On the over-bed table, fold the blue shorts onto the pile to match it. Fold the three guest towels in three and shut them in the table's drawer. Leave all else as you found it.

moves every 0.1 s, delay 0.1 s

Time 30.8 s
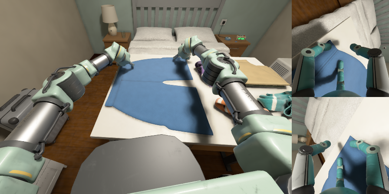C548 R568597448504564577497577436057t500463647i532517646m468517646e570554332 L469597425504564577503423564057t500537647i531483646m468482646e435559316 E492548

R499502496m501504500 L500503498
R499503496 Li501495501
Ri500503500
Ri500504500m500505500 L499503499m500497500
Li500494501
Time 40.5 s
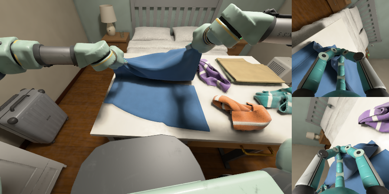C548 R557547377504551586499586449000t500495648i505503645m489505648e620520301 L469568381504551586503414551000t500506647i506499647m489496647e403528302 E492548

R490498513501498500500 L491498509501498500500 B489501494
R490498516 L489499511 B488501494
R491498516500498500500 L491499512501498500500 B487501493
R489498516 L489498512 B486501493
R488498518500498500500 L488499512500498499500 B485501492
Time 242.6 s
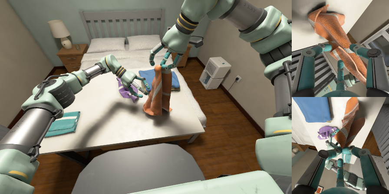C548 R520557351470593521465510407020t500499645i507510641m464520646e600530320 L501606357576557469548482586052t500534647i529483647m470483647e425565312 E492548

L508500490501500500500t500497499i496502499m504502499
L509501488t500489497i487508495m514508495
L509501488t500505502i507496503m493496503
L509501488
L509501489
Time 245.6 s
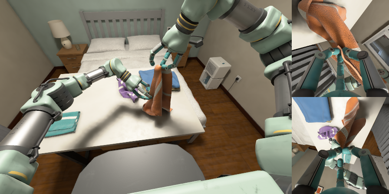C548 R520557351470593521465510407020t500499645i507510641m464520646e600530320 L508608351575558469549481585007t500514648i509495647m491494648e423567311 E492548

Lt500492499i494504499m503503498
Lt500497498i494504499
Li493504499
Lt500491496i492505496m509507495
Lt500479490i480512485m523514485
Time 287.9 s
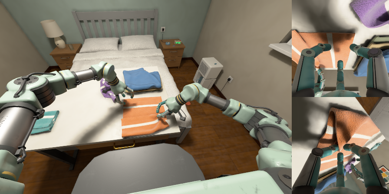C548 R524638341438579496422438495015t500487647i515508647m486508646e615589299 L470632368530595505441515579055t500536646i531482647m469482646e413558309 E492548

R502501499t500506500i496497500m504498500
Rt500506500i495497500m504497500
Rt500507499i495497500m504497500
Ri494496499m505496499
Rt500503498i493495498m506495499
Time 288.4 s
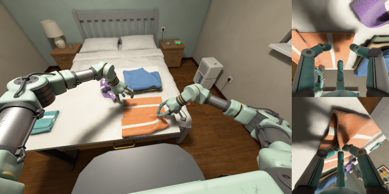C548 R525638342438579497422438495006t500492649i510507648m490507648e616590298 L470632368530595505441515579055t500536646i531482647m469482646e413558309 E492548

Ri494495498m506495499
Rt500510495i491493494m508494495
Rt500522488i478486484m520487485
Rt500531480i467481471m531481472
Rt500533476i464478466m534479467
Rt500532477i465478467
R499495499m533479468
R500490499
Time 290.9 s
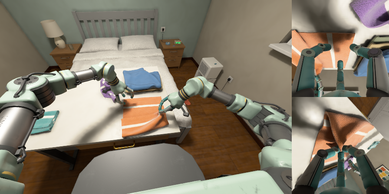C548 R527629342439579496421439495001t500494648i508506648m493506647e617585300 L470632368530595505441515579055t500536646i531482647m469482646e413558309 E492548

R505513493
R506511492
R508511490
R508509488
R509509487
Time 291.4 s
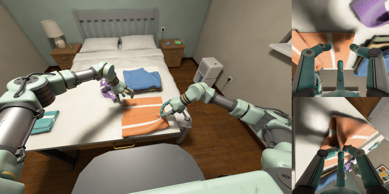C548 R530635339438578497422438495001t500494648i508506648m493506647e620587296 L470632368530595505441515579055t500536646i531482647m469482646e413558309 E492548

R509507487
R510507487
R509506487
R509506487
R507504489
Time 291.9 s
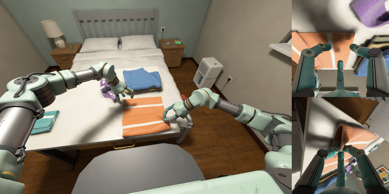C548 R534639334438578497422438495001t500494648i508506648m493506647e624587291 L470632368530595505441515579055t500536646i531482647m469482646e413558309 E492548

R506503491
hold
hold
hold
R500497499t500531478i466479468m532479469
R501496499t500518487i477485480m521486481
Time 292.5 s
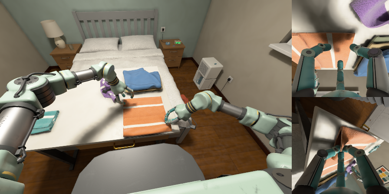C548 R536640332438578497422438495001t500494648i508506648m493506647e626587288 L470632368530595505441515579055t500536646i531482647m469482646e413558309 E492548

R503495499t500492496i502499495m497500495
R503495499t500476499i521510499m479510499
R503495499t500470500i525513500m475513501
R503495499499500499500t500476501m477512503
R503495500t500490500i510506501m489506501
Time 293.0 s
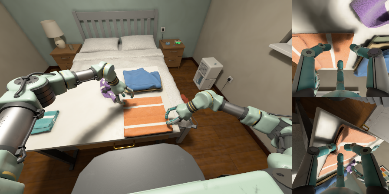C548 R537639332438578497422438495035t500473646i522513646m479513646e627586287 L470632368530595505441515579055t500536646i531482647m469482646e413558309 E492548

R503495500m497502500
R502495500
R502495499t500501500m501500500
R501496499500499500500
Ri499499500
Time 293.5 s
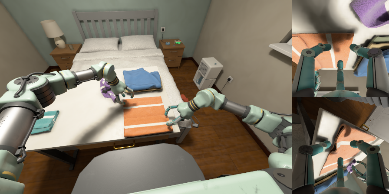C548 R539637332439579496421439496058t500463647i532519647m468518647e627584287 L470632368530595505441515579055t500536646i531482647m469482646e413558309 E492548

hold
hold
R499493500502497499500
R500487503504494498500
R500479508506490497500
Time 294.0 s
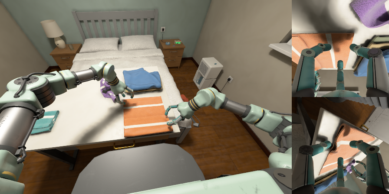C548 R539636332439579495421439493056t500464646i531518647m469518647e627584288 L470632368530595505441515579055t500536646i531482647m469482646e413558309 E492548

R499475512507487496500
R498477515509484496500
R497481516509483496500
R497489517509483496500
R495494519509484495500
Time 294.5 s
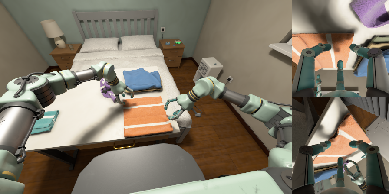C548 R539628338445583493422445470056t500464646i531518647m469518647e625579294 L470632368530595505441515579055t500536646i531482647m469482646e413558309 E492548

R495498522509484495500
R493498524509484495500
R493498526508483495500
R491498527509483495500
R490498528509484495500
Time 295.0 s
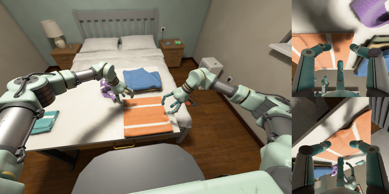C548 R537627349453588491430456444056t500464646i531518647m469518647e617577304 L470632368530595505441515579055t500536646i531482647m469482646e413558309 E492548

R489498528509484495500
R488498528509484495500
R487498529509484496500
R486499528509484496500
R485501527509484495500
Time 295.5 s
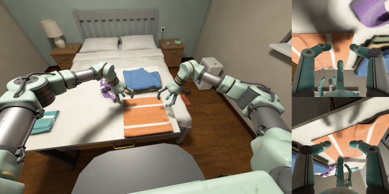C548 R532627362461592492444469423056t500464646i531518647m469518647e606573314 L470632368530595505441515579055t500536646i531482647m469482646e413558309 E492548

R482506526509483495500
R480511524509484495500
R482513520507486496500
R485510515506490497500
R491506508504494498500
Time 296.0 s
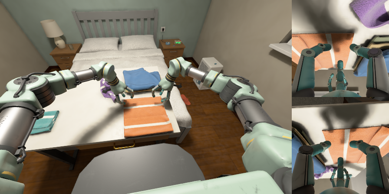C548 R525631372469595494462482409056t500464646i531518647m469518647e592571323 L470632368530595505441515579055t500536646i531482647m469482646e413558309 E492548

hold
hold
hold
hold
hold
R500501500 L500502499
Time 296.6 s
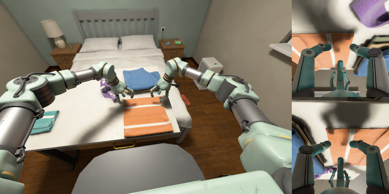C548 R523633374470595496465485407056t500464646i531518647m469518647e589571324 L470632368530595505441515579055t500536646i531482647m469482646e413558309 E492548

R500504501 L501506499
R500509501 L501511499
R500513501500500501500 L502515500
R500516500 L501518500500500499500
R500516500 L501519499
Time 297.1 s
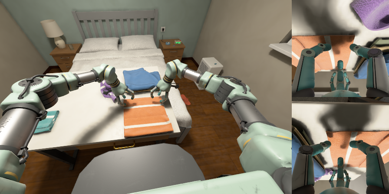C548 R524637375469595496465485407056t500464646i531518647m469518647e588573324 L471636368530595505441515579055t500536646i531482647m469482646e414560309 E492548

R500514499 L500515499
R500511499 L500511498
hold
R500502498 L500502498
Ri501500500 Li501500500
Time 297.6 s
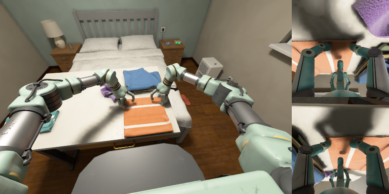C548 R524642376469595496466485407056t500464646i530518646m469518647e586576324 L471642369531595505441516579055t500536646i530482646m469482646e416565309 E492548

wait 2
R501501498t500504500i497498500m504497500 L499501497t500496500i497503500m504502500
R501502497 L499501496
R502502496t500504500m504497500 L498502495m504502500
R502502495t500504500i497498500m504498500 L499502495t500496500i497503500m504502500
R502502495t500504500m504498500 L498502495i497502501m504502501
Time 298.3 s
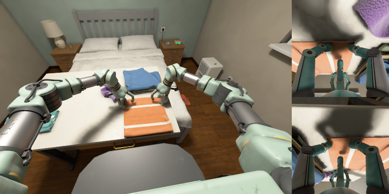C548 R524642375469595496466485407048t500468646i528517646m472516647e587576323 L471642368531595505441515579048t500532646i527483646m472484646e415565309 E492548

R502502495t500504501i497498501m504498500 L498502494t500497501i497502501
R502501495t500504501i498498501m504498500 L498502494t500497501i497502501m504503500
R503501495t500504500i498498501m504498500 L498502494t500496501i497503501m505503500
R503502495t500505500i497497501m504498500 L498502495t500495500i497503500m505503499
R503502495t500505500i497497500m504497500 L498502494t500495500i496503500m505503500
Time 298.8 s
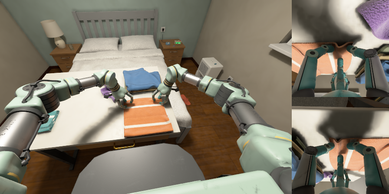C548 R525642374469595496465485407036t500475647i522514646m478513647e589577323 L470642367531595505441515579036t500526647i522486646m478487647e414565308 E492548

R502502495t500504500i497497500m504497500 L498502494t500495500i496503500m505503500
R502502495t500504500i497497500m504497500 L498502494t500496500i497503500
R502502495t500504500i497498501m504498500 L498502495t500496501i497503501m505503500
R503501495t500504501i498498501m505498500 L498502495t500496501i497503501m505503500
R503501495t500504501i497498501m505498500 L498502495t500496500i497503500m505503499
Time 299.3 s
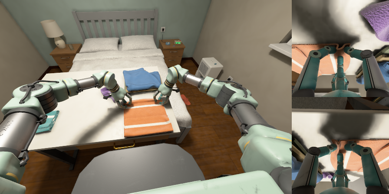C548 R526642373469595496466485407022t500482646i516510646m483509647e590577322 L470642365531595505441515579021t500519646i516490646m484491647e412565307 E492548

R502502495t500504501i497497501m505497500 L498502494t500495500i496503500m505503500
R502502495t500506499i497497500m505497499 L498502494t500494500i496504500m505503500
R503503495t500506500i496496500m505496500 L498502494t500499500i496504500m505503500
Rt500506499i496495499m506496499 Lt500500499i496505500m507504499
R502502497t500500499i497495500 Li496505499m508505498
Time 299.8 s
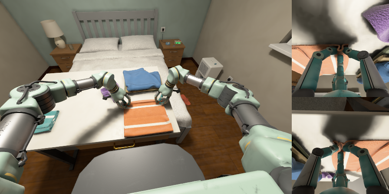C548 R527642372469595496466485407011t500487647i511509647m488508648e592577321 L469642364531595505441515579013t500515648i511491647m488493648e410565307 E492548

Rt500499499i497495500m507495498 L498503497i495505499m505503498
Ri497495500m503497498 Lt500492497i492507495m512507493
Ri496495500 L498503498499499501500t500481491i479514485m525514482
Ri496495499 Lt500472483i470520473m536519469
Ri495495499 Lt500471481i469520471m537520466
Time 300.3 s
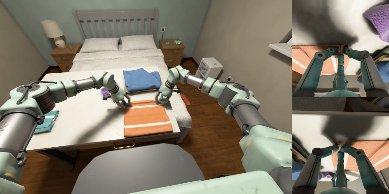C548 R527643371469595496466485407006t500487647i506506648m491507648e592577321 L469642364531595505441515579007t500514647i507493646m490497648e410565307 E492548

Rt500505498i493494495m508494495 Lt500473482m537518467
Rt500516491i480487484m521486485 Li471520473
Rt500525484i470481471m531481473
R501500498t500527482i468479468m532480470 L498501497m536518468
R501496497501500500500 L498497495501500500500
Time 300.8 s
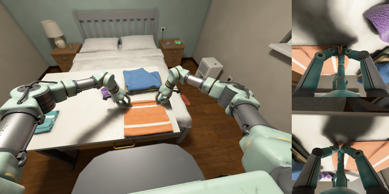C548 R527643371469595496466485407001t500488646i504505647m494505646e592577321 L469642364531595505440516579005t500513646i506494645m490498647e411565307 E492548

R501492495502500500500 L499493494
R502488495503501500500 L499489494502500501500
R501486494503501500500 L500486494503500501500
R501485494m531481471 L499485494503500501500
R501486495502500500500 L500487494503499501500
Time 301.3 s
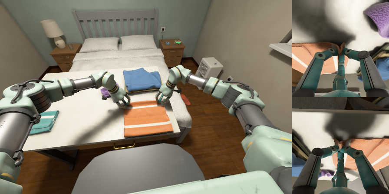C548 R527639369468595499466487407001t500488646i504505647m494505646e595576320 L470639362531595507441513579005t500513646i506494645m490498647e408563306 E492548

hold
R501495498501500500500
R501498499 L499498499500500500500
L499498499
hold
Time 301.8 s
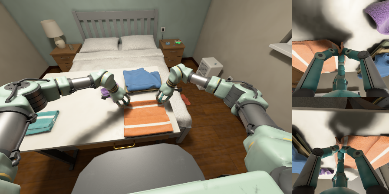C548 R527637369468595500466489407001t500488646i504505647m494505646e597575319 L470637361530595509440511579005t500513646i506494645m490498647e406561305 E492548

hold
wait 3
R501494494502500500500 L499495495501500500500e499496500
R502490489503500500500 L500490490503500500500e494492498
R503484482505500500500 L501484483505500501500
R504482477507501501500 L502482476507500501500
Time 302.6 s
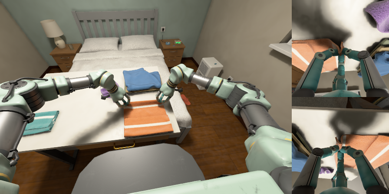C548 R527635367468595502466491406001t500488646i504505647m494505646e598575318 L470635359530595511440510580005t500513646i506494645m490498647e405560304 E492548

R505482474508501501500 L503482473508500501500
R505485472508500501500 L503485472508500501500
R505488472508500501500 L503488472508500501500
R505492472508500501500 L503492472508500501500
R505497472507500501500 L503497471507500502500
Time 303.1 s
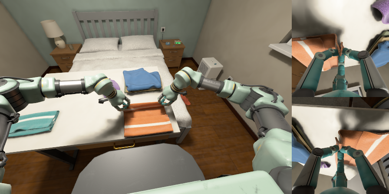C548 R529629357467593514466501406001t500488646i504505646m494505646e608573313 L472629349529593522441499580005t500513646i506494645m490498647e398555301 E492548

R505500471507500501500 L503501470507499502500
R505504470507500501500 L503505469507499502500
R505507470507500501500 L503507469507499501500e496508496
R505509471507500501500e514506485 L503509470506500501500e496510496
R505511472506500500500 L503511472506500501500e498513497
